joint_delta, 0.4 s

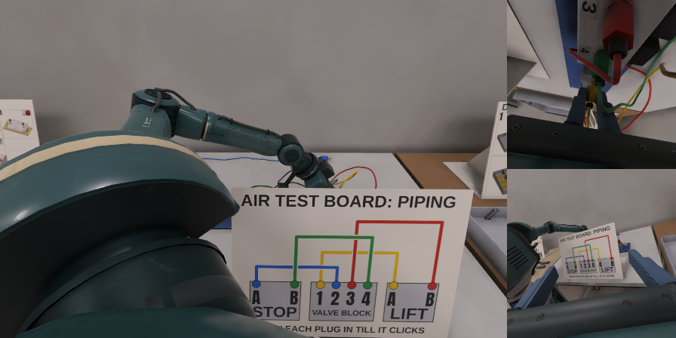R joints -1 50 31 111 -45 86 -44, 352 -298 335, 20 98 -10, 96 -21 -16, 110. L joints 67 73 -90 102 86 -27 -10, 515 304 80, 55 -41 -72, 59 81 -1, 17. Torso joints 506. Base. Head 55 40. Camera 77 70 543, 43 63 -64, 82 -57 0

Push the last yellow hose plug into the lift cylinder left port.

R501501499500500499501500 L493496497494500504497483 B500500500 E499500
